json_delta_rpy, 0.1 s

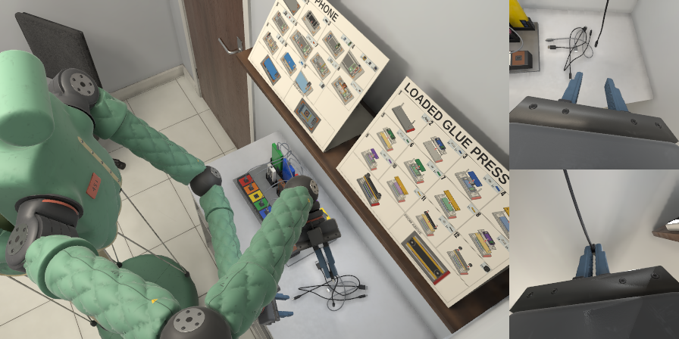R 768 -348 583, 25 -88 -41, 94 12 31, 7. L 676 -323 220, 70 8 -71, 11 -99 0, 42. Base. Camera 578 -699 1625, 2 54 -84, 100 -9 -3

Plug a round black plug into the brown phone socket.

{"right": {"position": {"x": -4.2, "y": -3.7, "z": 10.5}, "rotation": {"roll": 4.3, "pitch": 4.9, "yaw": 0.6}, "grip": 0.00}}
